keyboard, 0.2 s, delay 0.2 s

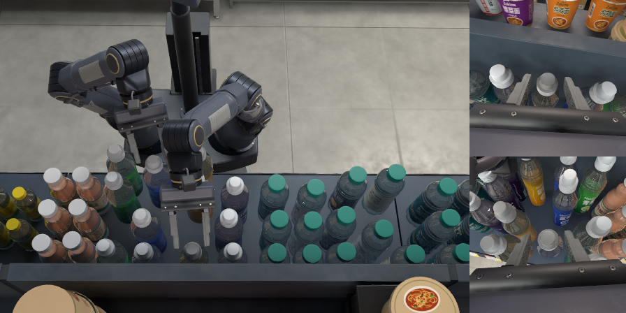R -175 1052 518, 16 77 -62, -97 0 -26, 53. L -77 1056 317, 7 59 -81, -100 0 -9, 53. Base. Camera 2553, 1 90 44, 100 -1 0

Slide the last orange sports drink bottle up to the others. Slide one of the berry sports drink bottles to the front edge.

R> w1 L> w1
